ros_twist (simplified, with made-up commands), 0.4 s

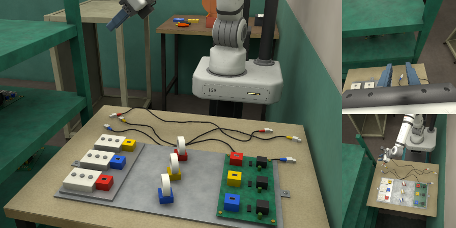R 491 -291 338, 0 -74 -67, -100 0 0, 30. Base. Camera 1337 72 519, -87 -21 -45, -23 97 0

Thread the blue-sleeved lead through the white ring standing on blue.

twist: {linear: {x: 0.000, y: 0.000, z: -0.088}, angular: {x: 0.00, y: 0.00, z: 0.00}}
gripper: {position: 0.030}
cmd_vel: {linear: {x: 0.000, y: 0.000}, angular: {z: 0.000}}
